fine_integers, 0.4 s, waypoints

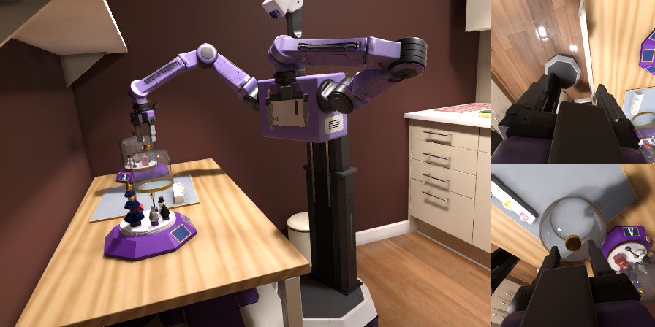R 533 -470 230, 0 0 -100, 52 -85 0, 56. L 361 250 303, 0 0 -100, 71 -71 0, 94. Base. Camera 1100 1011 459, -58 -78 -24, -78 61 -10
53260,-47011,22987,-30198,-8542,-52,5592,36095,24969,30275,29023,12025,3,9400,0,0,0

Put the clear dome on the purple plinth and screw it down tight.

53151,-47013,20316,-30221,-8511,-9,5592,36116,24957,30271,29056,11941,54,9400,3,0,-1
